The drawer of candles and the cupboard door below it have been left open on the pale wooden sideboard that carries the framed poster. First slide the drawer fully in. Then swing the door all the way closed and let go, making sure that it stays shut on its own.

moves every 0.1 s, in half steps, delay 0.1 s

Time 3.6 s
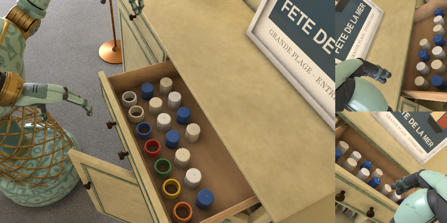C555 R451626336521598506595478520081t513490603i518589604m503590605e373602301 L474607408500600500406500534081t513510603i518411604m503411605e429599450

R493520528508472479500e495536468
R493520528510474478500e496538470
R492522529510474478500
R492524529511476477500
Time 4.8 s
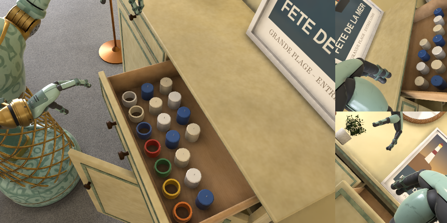C555 R448641358560566545554425539081t513490603i518589604m503590605e376633286 L474607408500600500406500534081t513510603i518411604m503411605e429599450

R496512517507500489500
R498506508
R499502503501500497500
hold
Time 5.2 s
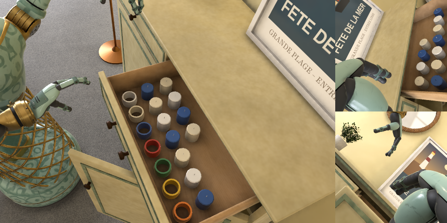C555 R448643361564561547549421537081t513490603i518589604m503590605e378639286 L474607408500600500406500534081t513510603i518411604m503411605e429599450

hold
R498502501 L498502501
R498512501e503514501 L498512501e503512498
R498526501e500528500 L498526501e502526496
R497540499e500540500 L497538499e502538499
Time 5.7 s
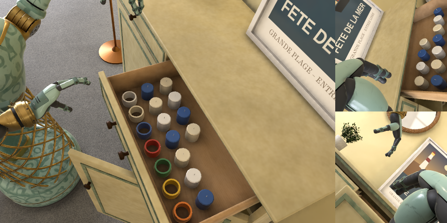C555 R448645361563561547549421537081t513490603i518589604m503590605e378643286 L474609408500600500406500534081t513510603i518411604m503411605e429602450

R497550499e500548500 L497550499e503544505
R498546501e503546501 L498546501e502544503
R498540501e503542501 L497540502e502542499
R498538501e503538501 L496538500e502540496
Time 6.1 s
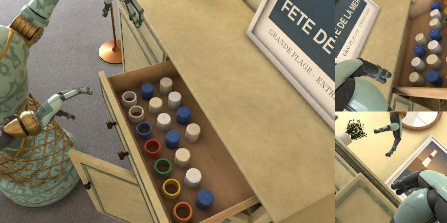C555 R448655361564561547549421537081t513490603i518589604m503590605e378653286 L474619408500600500406500534081t513510603i518411604m503411605e429612451

R498538501e503538501 L497540499e502540496
R497540499e500540500 L498540501e502540496
R497540499e500540500 L498538501e502540496
R498534501e503536501 L498534501e501538494
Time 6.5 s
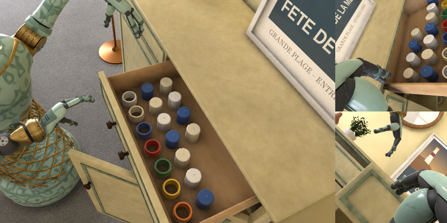C555 R448664361563561547549421537081t513490603i518589604m503590605e377661286 L474628408500600500406500534081t513510603i518411604m503411605e429621451

R498522501e503526501 L497524499e500530488
Re503512501
hold
L498500501
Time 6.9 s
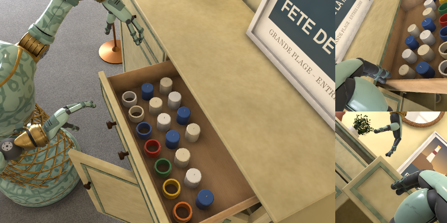C555 R448668361563561547549421537081t513490603i518589604m503590605e378665286 L474632408500600500406500534081t513510603i518411604m503411605e429624450

hold
hold
R516502507498502504500
R531504516497502507500e541500513
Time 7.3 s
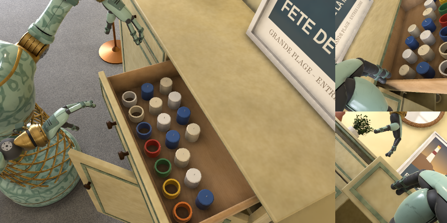C555 R448668361563562547550421537081t513490603i518589604m503590605e379664287 L474632408500600500406500534081t513510603i518411604m503411605e429624450

R539504521497504507500e551508518
R540502520496504505500e550506521
R538498519496504505500
R538500519497504507500
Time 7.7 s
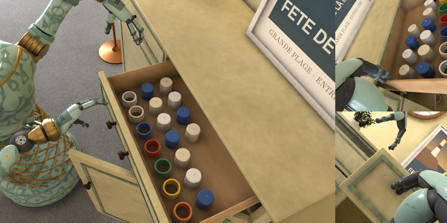C555 R457668365562566543554425538081t513490603i518589604m504586605e389664291 L474631408500600500406500534081t513510603i518411604m503411605e429624450

R556504527495506508500m499506500
R571504536494508509500m499507500
R579504541495508508500m499508500
R579506541498510504500m499508500
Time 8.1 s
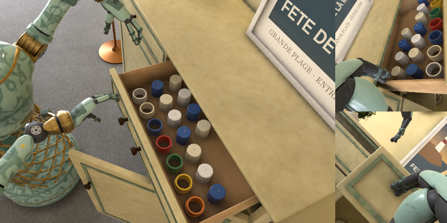C555 R468667370560570539559428537081t513490603i518589604m504585605e401661300 L474632408500600500406500534081t513510603i518411604m503411605e429625450

R575506538499512503500i500501500m499509499
R575506538499512503500m498509499
R578506539498512501500m498510499
R578506539498512501500
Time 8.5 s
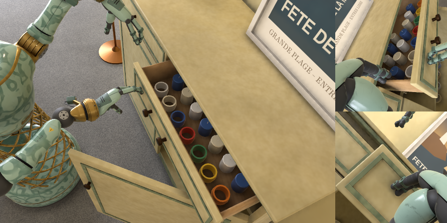C555 R484668379563570534562429533081t513489603i518588604m504587605e412661314 L474632408500600500406500534081t513510603i518411604m503411605e429624450

R577506537502510499500m498510499
R573506535502510496500m498510498
R559506527501508497500m498511498
R545504519501506497500
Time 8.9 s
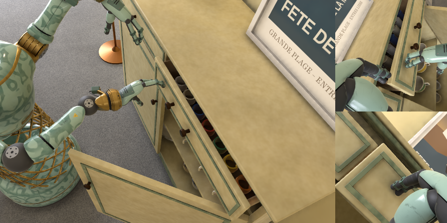C555 R499668387566569530563427528081t513489603i518588605m504588605e418661329 L474632408500600500406500534081t513510603i518411604m503411605e429624450

R534504514m497511498
R528504511502502499500
R525504510 L498500501
R523502507500502500500
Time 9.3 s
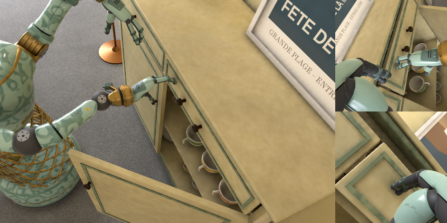C555 R506668390568567530562426526081t513489603i518588605m504588605e419661338 L474632408500600500406500534081t513510603i518411604m503411605e429624450

R519504505m497514497
Ri499507498m497517497
R513514506i499510496m497519496
Ri499513496m497521496
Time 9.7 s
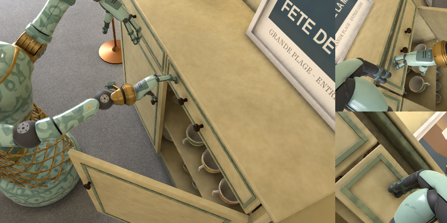C555 R507667390570565530560424526079t513489603i519581607m503583606e419661341 L473631408500600500406500534081t513510603i518411604m503411605e429625450

R508506502498500501500t500502500i499512496m498520495
Rt500502501i499513496m498521495 L507504503
Ri499514495m498522494 L503502501
R506506501i498517494m499524494 L499500498
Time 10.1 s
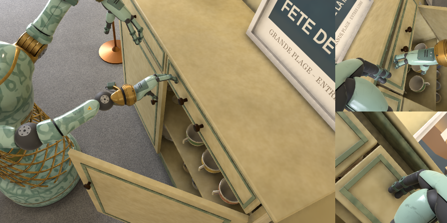C555 R507666390570564531558423526077t513491604i518580606m503582606e419662339 L474631408500600500406500534081t513510603i518411604m503411605e429625450

Ri498518493m499524494
Ri498518493m499524494
R506504501m500525494 L504504502
R503504501i498514496
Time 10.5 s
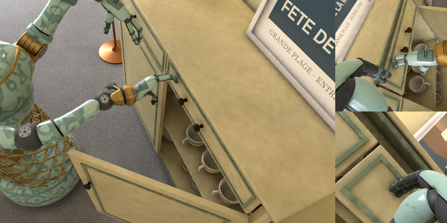C555 R507667390570564530559424526079t513492604i518583605m503584605e419662339 L473631408500600500406500534081t513510603i518411604m503411605e429624450

R501504502i498511497m500525493
R501504502i498509497m499525493
R501504502
R499504503i499505498
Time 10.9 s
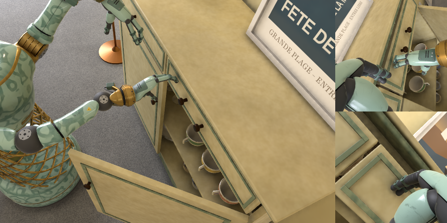C555 R506667390570565530559424526081t513491604i517588604m503588605e419663337 L474632408500600500406500534081t513510603i518411604m503411605e429624450

R499504503499500503500i500502499
R498504501i501499500
R498502501i501496502m499520494
R492500495i501497502
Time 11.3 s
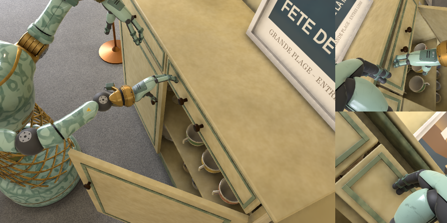C555 R506668389570565530560424525081t513491604i517590603m503591605e419663336 L474632408500600500406500534081t513510603i518411604m503411605e429624450

R482496483499498503500m499518494
R468492463499496503500m499513495
R448488442498494501500m500498500
R433484424500494500500m501484505
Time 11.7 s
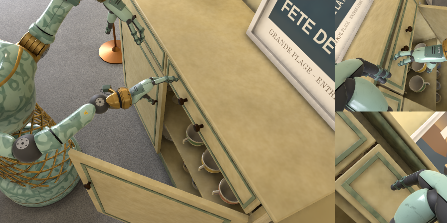C555 R502667384568566531560425527081t513491604i517587605m503607600e417662323 L475632409499600500406500534081t513510603i518411604m503411605e429624450

R428484417500494500500m501482505
R428484417499494503500
R429484419499494503500m500494501 L499500503
R430484421498492501500
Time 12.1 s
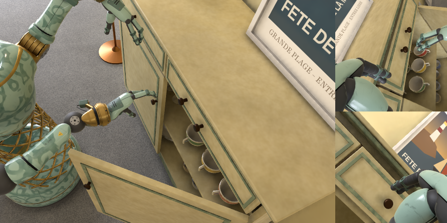C555 R486663367567566534559425530081t513492604i517587605m503589605e404659303 L474632408500600500406500535081t513510603i518411604m503411605e429624450

R429486419498492501500 L497500499
R429486419499494503500
R430486423499494503500
R438488433499492503500
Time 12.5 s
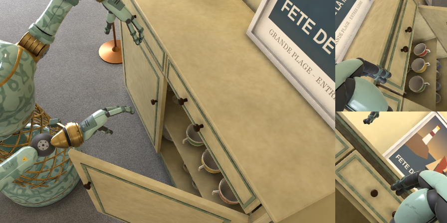C555 R471660349564568536559426534081t513492604i517587605m503588605e384652290 L474632408500600500406500534081t513510603i518411604m503411605e429624450

R449488444
R461486451502498499500e440424518
R464490456500498500500e452446518
R457492453498496501500
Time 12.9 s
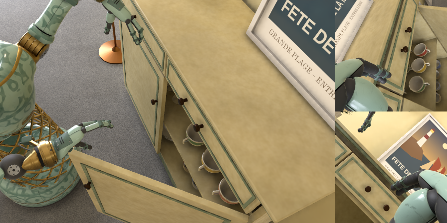C555 R461658337563567539557426535081t513492604i517587605m503588605e370637292 L474632408500600500406500534081t513510603i518411604m503411605e429624450

R445488437498494501500
R438490430499494503500
R448500443499496503500e456500501
R461508459499496503500e465542477
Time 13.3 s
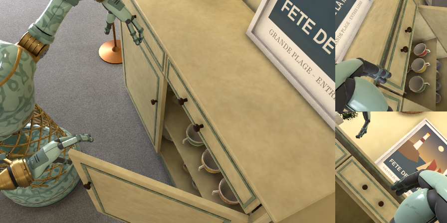C555 R449655324561568541556427538081t513492604i517587605m503588605e357633294 L474632408500600500406500534081t513510603i518411604m503411605e429624450

R466514464e468574463
R475540466498498501500e477572470
R480570475e489554481
R485592488e499542487
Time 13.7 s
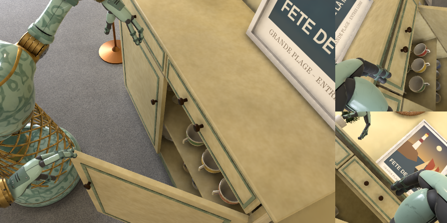C555 R443662316559569542556427539081t513492604i517587605m503588605e352648288 L474632408500600500406500534081t513510603i518411604m503411605e429624450

R492600498e507534489
R497602502e520528490
R498598504e525522492
R502578515e534514494
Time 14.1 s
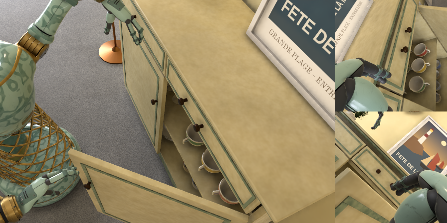C555 R442685315559569543556427539081t513492604i517587605m503588605e354655286 L474632408500600500406500534081t513510603i518411604m503411605e429624450

R509554530e535506495
R511528540
R514510545
R516502549
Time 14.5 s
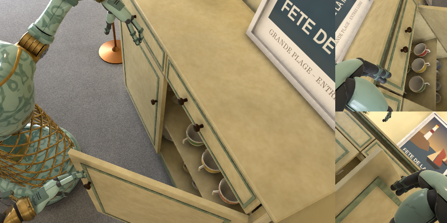C555 R444695322559569542556427540081t513492604i517587605m503588605e361656285 L474632408500600500406500534081t513510603i518411604m503411605e429624450

R517500551500502500500
R520498556499504498500
R522498559499506498500
R523498561500506500500
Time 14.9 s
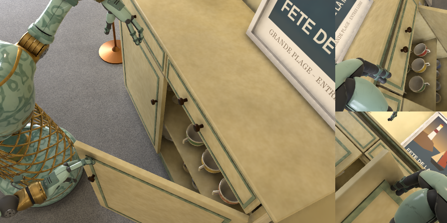C555 R449695333560569541557427539081t513492604i517587605m503588605e367660285 L474632408500600500406500534081t513510603i518411604m503411605e429624450

R526498562502504499500e553510505
R528500560502504499500e567490513
R533502565500506500500e584476526
R537500569497508499500e590470536
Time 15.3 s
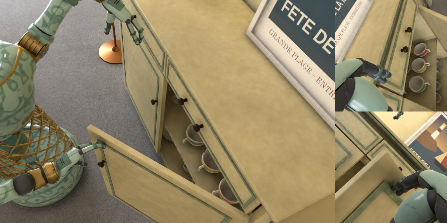C555 R455695347561568539558427536081t513492604i517587605m503588605e381659288 L474632408500600500406500534081t513510603i518411604m503411605e429624450

R542500568497508499500
R545500566500508500500
R548500567500508500500
R549500564500508500500
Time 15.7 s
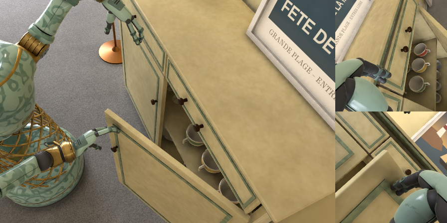C555 R465695362563569535561428533081t513492604i517587605m503588605e400654300 L474632408500600500406500534081t513510603i518411604m503411605e429624450

R552500562502506499500
R555498560502506499500
R558498556502508499500
R558498553500508500500
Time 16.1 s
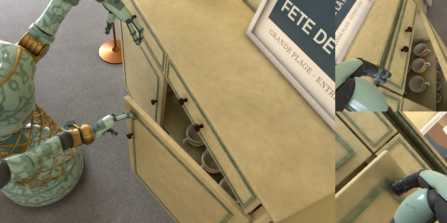C555 R477696375565569531562428530081t513492604i517587605m503588605e412654315 L474632408500600500406500534081t513510603i518411604m503411605e429624450

R561498550500506500500
R563498548502506499500e527526568
R559498543502506499500e523530568
R557498535501506497500e516530565
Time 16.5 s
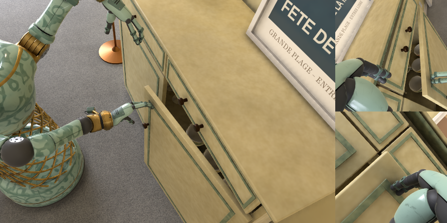C555 R491696387566569528564428527081t513492604i517587605m503588605e418658331 L474632408500600500406500534081t513510603i518411604m503411605e429624450

R548498529501506497500
R540498523
R533498515500504500500
R525498510
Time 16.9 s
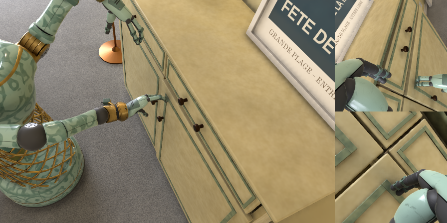C555 R502696394568569526564428525081t513492604i517587605m503588605e419663342 L474632408500600500406500534081t513510603i518411604m503411605e429624450

R512498504
Ri501504499
Ri501506498
Ri501507498m500503500
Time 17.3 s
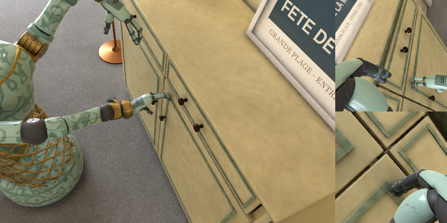C555 R504695394569568525564427524080t513492604i517582606m503586605e419665345 L474631408500600500406500534081t513510603i518411604m503411605e429624450

R504504502t500499500i502509497m500504500
R494502499t500498499i502512496m500506500
R480500491i502513495m500507500
R460494480i501511496
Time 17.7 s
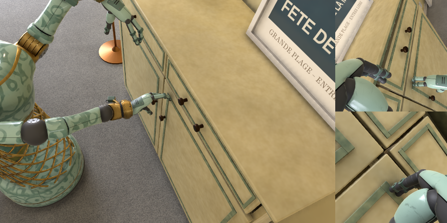C555 R503696394568568525564427524081t513490603i518588605m503589605e420663343 L474632408499600500406500534081t513510603i518411604m503411605e429624450

R439486469i500503499m500501500
R423482463i499498501m500498500 L491496496
R418484458i499496502 L495498496
R422486461e480472440
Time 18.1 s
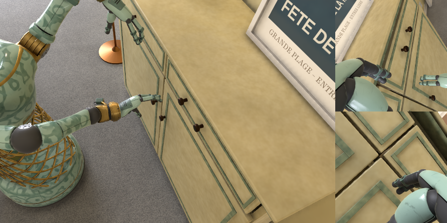C555 R490693388568569525564427524081t513490603i518592603m503591605e417653329 L474632408500600500406500534081t513510603i518411604m503411605e429624450

R431488467
R448490476
R465492484
R479496492
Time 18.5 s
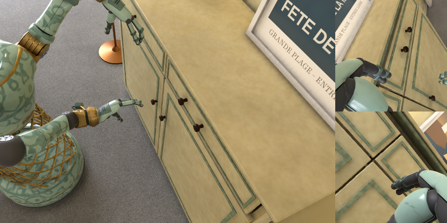C555 R477691382568569525565428524081t513490603i518589604m503590605e413649321 L474632408500600500406500534081t513510603i518411604m503411605e429624450

hold
hold
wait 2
R496498498
hold
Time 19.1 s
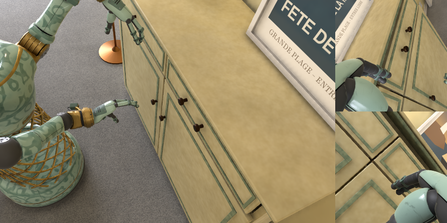C555 R475690381568569525565428524081t513490603i518589604m503590605e413648320 L474632408500600500406500534081t513510603i518411604m503411605e429624450

hold
hold
hold
hold
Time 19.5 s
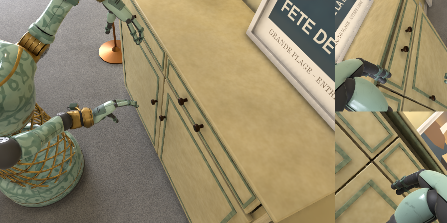C555 R475690381568569525565428524081t513490603i518589604m503590605e413648320 L474632408500600500406500534081t513510603i518411604m503411605e429624450

hold
hold
hold
hold
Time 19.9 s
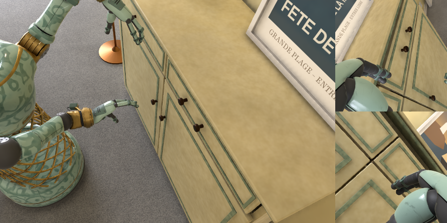C555 R475690381568569525565428524081t513490603i518589604m503590605e413648320 L474632408500600500406500534081t513510603i518411604m503411605e429624450

hold
hold
hold
hold
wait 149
done
